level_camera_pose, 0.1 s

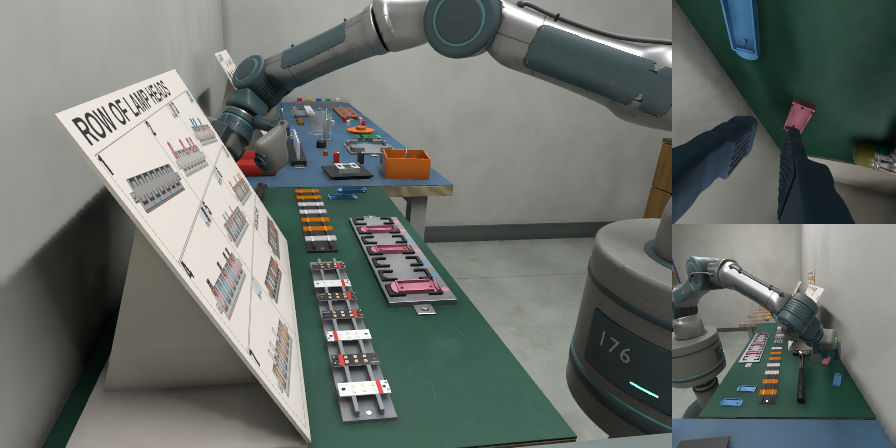R -234 267 803, -39 75 -54, 89 15 -43, 27. Base. Camera 310, 1 35 94, 100 -2 0
R441567451461575446589515457027 B500500500

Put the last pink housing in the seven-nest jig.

R442570451
